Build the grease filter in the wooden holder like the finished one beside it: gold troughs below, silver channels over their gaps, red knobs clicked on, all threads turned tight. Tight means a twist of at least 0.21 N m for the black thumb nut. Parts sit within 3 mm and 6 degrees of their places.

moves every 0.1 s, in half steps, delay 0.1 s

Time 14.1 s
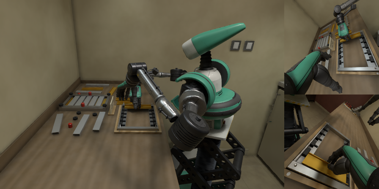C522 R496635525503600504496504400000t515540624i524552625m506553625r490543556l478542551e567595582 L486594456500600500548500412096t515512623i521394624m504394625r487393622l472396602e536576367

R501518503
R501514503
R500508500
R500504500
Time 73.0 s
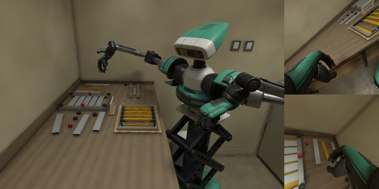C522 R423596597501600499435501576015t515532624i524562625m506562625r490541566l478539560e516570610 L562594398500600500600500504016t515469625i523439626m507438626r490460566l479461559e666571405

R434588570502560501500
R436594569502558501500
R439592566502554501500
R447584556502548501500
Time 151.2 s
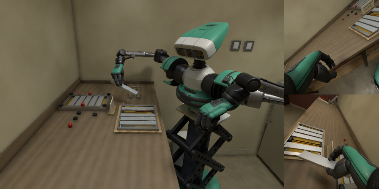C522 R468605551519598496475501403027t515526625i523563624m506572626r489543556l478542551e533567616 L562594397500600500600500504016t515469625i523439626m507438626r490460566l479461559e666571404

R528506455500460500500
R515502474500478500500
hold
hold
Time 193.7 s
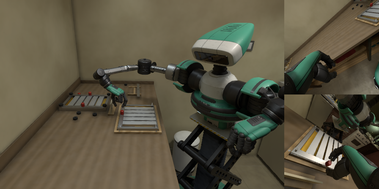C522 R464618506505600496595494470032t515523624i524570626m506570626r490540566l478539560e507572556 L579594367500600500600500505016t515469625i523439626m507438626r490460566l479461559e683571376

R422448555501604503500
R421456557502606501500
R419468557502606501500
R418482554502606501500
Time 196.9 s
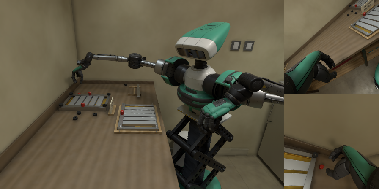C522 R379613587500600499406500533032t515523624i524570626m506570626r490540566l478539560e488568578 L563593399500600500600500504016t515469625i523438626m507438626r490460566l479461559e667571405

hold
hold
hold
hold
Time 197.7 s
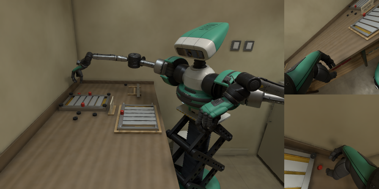C522 R379612586500600500406500533032t515523624i524570626m506570626r490540566l478539560e488568578 L563594398500600500600500504016t515469625i523439626m507438626r490460566l479461559e667571406

R501514498t500499500i500501500m500501500
R500532500
R500548500
R503556499
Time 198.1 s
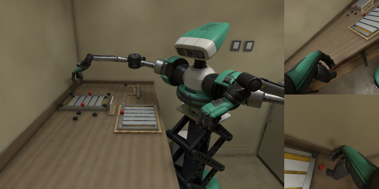C522 R380618586500600500406500533033t515523624i524571626m506571626r490540566l478539560e488570579 L563594398500600500600500504016t515469625i523438626m507438626r490460566l479461559e667571406

R503546499
R501532498
R500516500
R500506500
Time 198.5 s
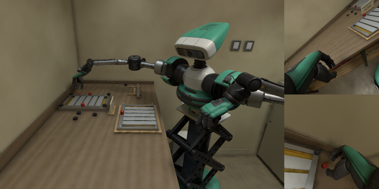C522 R380625585500600500406500533033t515523624i524571626m506571626r490540566l478539560e488573580 L563594398500600500600500504016t515469625i523439626m507438626r490460566l479461559e667571406

hold
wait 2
R500508500
R497520501
R497532503
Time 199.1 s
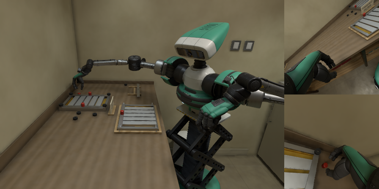C522 R380626585500600500406500533033t515523624i524571626m506571626r490540566l478539560e488574579 L563594398500600500600500504016t515469625i523439626m507438626r490460566l479461559e667571406

R495540502
R497542501
R498538499
R500526500
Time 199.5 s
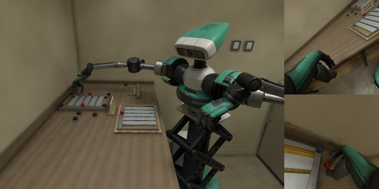C522 R379634586500600500406500533033t515523624i524571626m506571626r490540566l478539560e487577577 L563594398500600500600500504016t515469625i523439626m507438626r490460566l479461559e667571406

R500516500
hold
R500502500
hold
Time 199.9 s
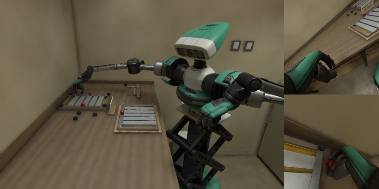C522 R379638586500600500406500533033t515523624i524571626m506571626r490540566l478539560e486578577 L563594398500600500600500504016t515469625i523439626m507438626r490460566l479461559e667571406

hold
Rt500505500i500494500m500494500
R499500502
Rt500505500i500494500m500494500
Rt500505500i500494500m500494500
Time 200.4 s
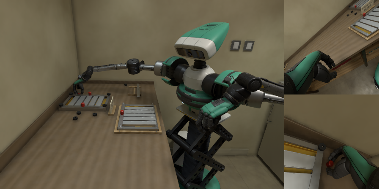C522 R379638586500600500406500533023t515527624i524565626m506566626r490540566l478539560e486578576 L563594398500600500600500504016t515469625i523438626m507438626r490460566l479461559e667571406

R500498500t500504500i500494500m500494500
Rt500504500i500494500m500494500
Rt500499500i500494500m500499499
Rt500502499i500498499m500497498
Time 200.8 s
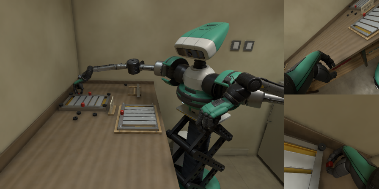C522 R379638586500600500406500533017t515528625i524560626m506561626r490540566l478539560e486578576 L563594398500600500600500504016t515469625i523439626m507438626r490460566l479461559e667571406

Rt501510497i499497498m500495497r500500499l501500499
Rt502517495i499495497m500493497r500500497l501500497
Rt502515496i499495498m499494498
Rt501513497r500500497
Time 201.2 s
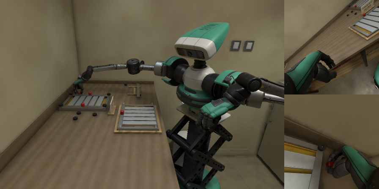C522 R379638586500600500406500533015t515530624i524559625m506561625r490540563l479539557e486578576 L563594398500600500600500504016t515469625i523438626m507438626r490460566l479461559e667571406

Rm499493498r500500497l501500497
hold
Rr500500497
Rr500500497l500500498
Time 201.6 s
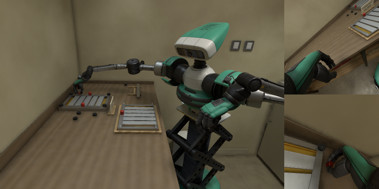C522 R379638586500600500406500533014t515530624i524559625m506561626r490540561l480539555e486578576 L563594398500600500600500504016t515469625i523439626m507438626r490460566l479461559e667571406

R500498500e500508500
Re499516502
Rr500501498l500501498
Re500516500
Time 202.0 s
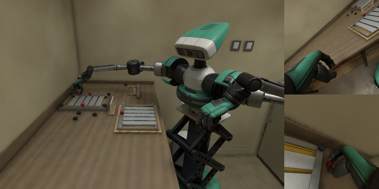C522 R379638586500600500406500533014t515530624i524559625m506561626r491540558l479539553e486580577 L563594398500600500600500504016t515469625i523439626m507438626r490460566l479461559e667571406

R498496499e501518498
Rr499501499l500501499e501520498
hold
R500498500e501516498
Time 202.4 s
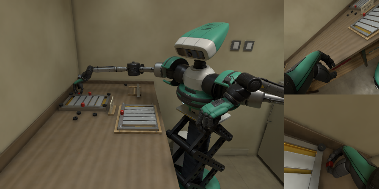C522 R379638586500600500406500533014t515531624i524559625m506561626r490541557l479541551e487584576 L563594398500600500600500504016t515469625i523438626m507438626r490460566l479461559e667571406

Rr500502499l500501500e501520496
hold
R500498500e500516494
R500498500502500501500e501520492
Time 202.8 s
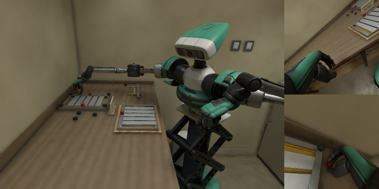C522 R379637586500600500405500533014t515531624i524559625m506561626r490543556l478542551e487587576 L563594398500600500600500504016t515469625i523439626m507438626r490460566l479461559e667571406

Re499520489
Re499516489
R499498502e498516489
Re498516489
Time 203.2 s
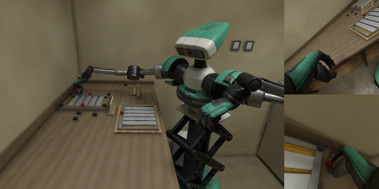C522 R379637586500600500405500533014t515531624i524559625m506561626r490543556l478542551e487591573 L563594398500600500600500504016t515469625i523439626m507438626r490460566l479461559e667571406

Re498516487
Re499514485
hold
R502500501
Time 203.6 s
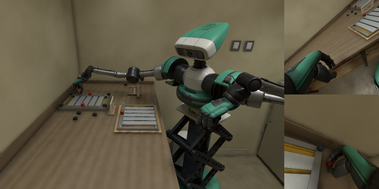C522 R379637586500600500405500532014t515531624i524559625m506561626r490543556l478542551e486593571 L563594398500600500600500504016t515469625i523439626m507438626r490460566l479461559e667571406

hold
hold
Rt500512496
hold
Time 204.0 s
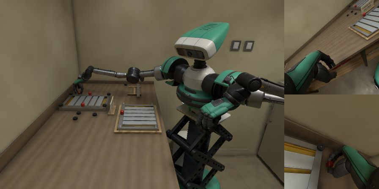C522 R379638586500600500405500532014t515531624i524559625m506561626r490543556l478542551e486594571 L563594398500600500600500504016t515469625i523439626m507438626r490460566l479461559e667571406

R500496500
R499490502
R500474500
R500454500
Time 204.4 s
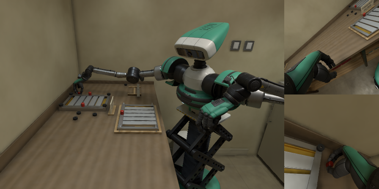C522 R379635586500600500405500532014t515531624i524559625m506561626r490543556l478542551e486593571 L563594398500600500600500504016t515469625i523439626m507438626r490460566l479461559e667571406

R500428500
R502402501
R503384499t500513496i499494498
R501374498t500514496
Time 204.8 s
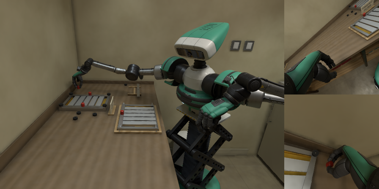C522 R379617586500600500405500533014t515531624i524559625m506561626r490543556l478542551e485585571 L563594398500600500600500504016t515469625i523439626m507438626r490460566l479461559e667571406

R504372499m500492496
R509376503
R525400513500498500500i498494498
R544430519500496500500t501515496
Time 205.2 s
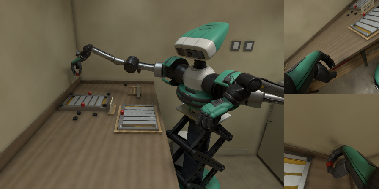C522 R381592587500600500405500532014t514531624i524559625m506561625r490543556l478542551e483571568 L563594398500600500600500504016t515469625i523439626m507438626r490460566l479461559e667571406

R563458532500494500500t501516495i498493498m500491496
R583478541500492500500t501517495i499492498
R602492548501492498500
R603498544501492498500
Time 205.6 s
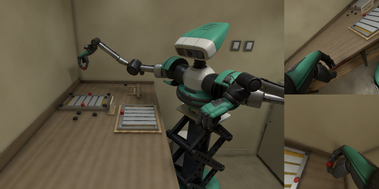C522 R396587595499600501404499528014t514531624i524558625m506561625r490543556l478542551e491584585 L563594398500600500600500504016t515469625i523439626m507438626r490460566l479461559e667571406

R593498536499490497500e564534577
R586498532499490497500e551538549
R587500536499492497500e540552526
R594502541501492498500e535560514
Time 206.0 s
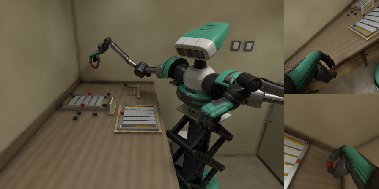C522 R415586602499600500402499522014t514531624i524558625m506561625r490543556l478542551e503593597 L563594398500600500600500504016t515469625i523439626m507438626r490460566l479461559e667571406

R603502544501490498500
R615500548501490498500
R618500543501490498500t503517494
R610502530501490498500e548538521
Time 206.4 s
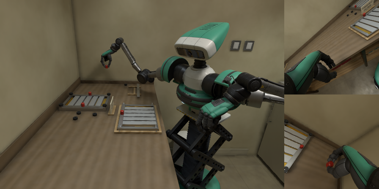C522 R437586610499600500401499515014t514531624i524558625m506561625r490543556l478542551e509606597 L563594398500600500600500504016t515469625i523439626m507438626r490460566l479461559e667571406

R599502519501492496500e573518546
R599500513501492496500e594504560
R607496509501490498500e604500555
R614498507501488498500e608498548
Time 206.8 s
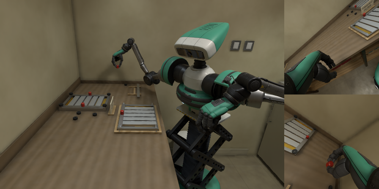C522 R458587614499600500400499509014t515531624i524558625m506561625r490543556l478542551e526609606 L563594398500600500600500504016t515469625i523439626m507438626r490460566l479461559e667571406

R623498506501488498500e614500537
R629502506501488498500e618504526
R625506507501488498500e614508512
R610522506501490498500e611514498
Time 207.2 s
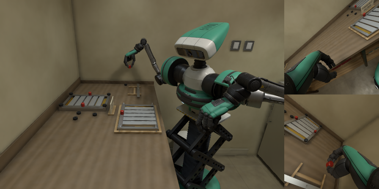C522 R483587615499600500400499501014t515531624i524558625m506561625r490543556l478542551e549611611 L563594398500600500600500504016t515469625i523439626m507438626r490460566l479461559e667571406

R583550505499492497500e616518483
R554580504499494497500e629518470
R527604501e631512458
R510618501t502515496i498493497m500492497e602522449
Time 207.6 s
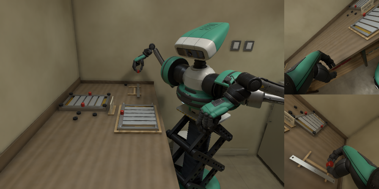C522 R495602616500600500400500497014t515531624i524558625m506561625r490543556l478542551e574615606 L563594398500600500600500504016t515469625i523439626m507438626r490460566l479461559e667571406

R502616501t502517496i498492497m499491497
R500602500t502517495
R498574499m499491496
R500546500
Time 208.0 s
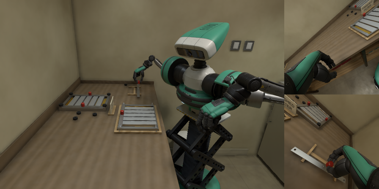C522 R495623616500600500400500497014t515531624i524559625m506561626r490543556l478542551e584622595 L563594398500600500600500504016t515469625i523439626m507438626r490460566l479461559e667571406

R500522500t502516495
Rt501512496i499494498m500494497
hold
hold
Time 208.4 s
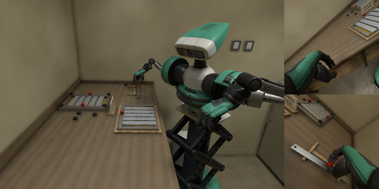C522 R495626616500600500400500497014t515530624i524558625m506561625r490543556l478542551e585623594 L563594398500600500600500504016t515469625i523439626m507438626r490460566l479461559e667571406

hold
R500504500
R499508497
R499516496
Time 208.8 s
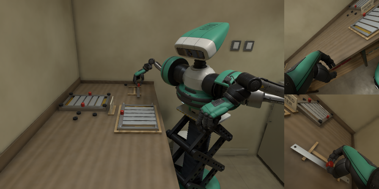C522 R495627616500600500400500497014t515530624i524558625m506561625r490543556l478542551e585623593 L563594398500600500600500504016t515469625i523439626m507438626r490460566l479461559e667571406

R499518496
R499520497
R498518499
R500514500
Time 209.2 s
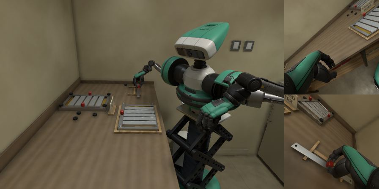C522 R495631615500600500400500497014t515530624i524558625m506561625r490543556l478542551e586624591 L563594398500600500600500504016t515469625i523439626m507438626r490460566l479461559e667571406

R500508500
Rt501513497i498494498
R499506502t502515496i498493498m500493498
Rt502517495i498492497
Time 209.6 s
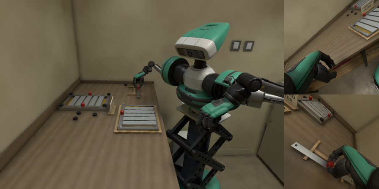C522 R495632615499600500400499497014t515530624i523558625m506560625r490543556l478542551e586624591 L564594398500600500600500504016t515469625i523439626m507438626r490460566l479461559e667571406

Rt502518495m500492498
Rm500492497
hold
hold
hold
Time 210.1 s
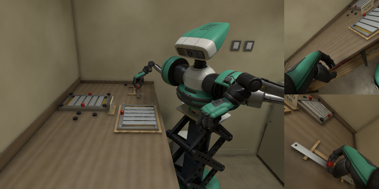C522 R495632615499600500400499497014t515530624i523558625m506560625r490543556l478542551e586624591 L564594398500600500600500504016t515469625i523439626m507438626r490460566l479461559e667571406

R498504499
R499504502
R501504503
R504504501
R504504501
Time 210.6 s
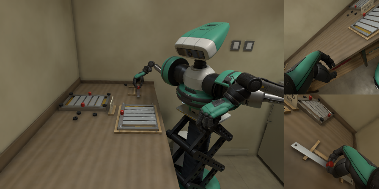C522 R495631615499600500400499497014t515530624i523558625m506560625r490543556l478542551e586624591 L564594398500600500600500504016t515469625i523439626m507438626r490460566l479461559e667571406

R504504499
R505504498
hold
R503504497
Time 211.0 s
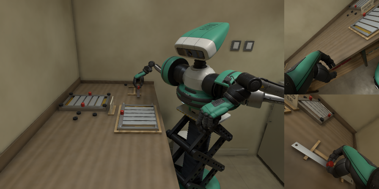C522 R495632615499600500400499497014t515531624i523559625m506561625r490543556l478542551e587625591 L563594398500600500600500504016t515469625i523439626m507438626r490460566l479461559e667571406

R499504496
hold
R497504497
R496504499
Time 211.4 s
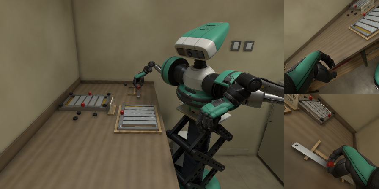C522 R495632615499600500400499497014t515531624i523559625m506560625r490543556l478542551e587625591 L564594398500600500600500504016t515469625i523439626m507438626r490460566l479461559e667571406

R496504501
hold
R497504503
R499504504
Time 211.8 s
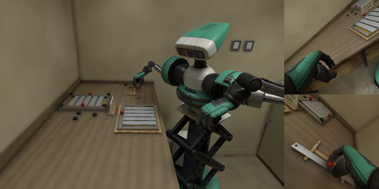C522 R495632615500600500400500497014t515531624i523559625m506560625r490543556l478542551e586624591 L564594398500600500600500504016t515469625i523439626m507438626r490460566l479461559e667571406

R501506503
R502508501
Rt500518494m500493498
R502508501
